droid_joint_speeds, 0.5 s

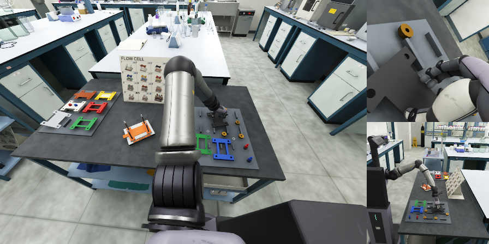R joints 168 59 -104 90 151 23 -83, -116 -622 40, 0 0 -100, -97 -25 0, 41, tips 13 13 104, 20 66 105, 5 68 105, -8 36 50. Torso joints 713. Base. Head -86 49. Camera 55 -80 603, 5 -66 -75, -100 -7 0

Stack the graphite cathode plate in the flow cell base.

[-0.06, -0.29, 0.11, 0.24, -0.12, -0.06, -0.08, 0.67, 0.000, 0.004, -0.002, -0.002, -0.002, -0.002, 0.000, -0.002, -0.002, 0.000, 0.000, -0.003, 0.001, 0.000, 0.000, 0.000, 0.00, 0.00]
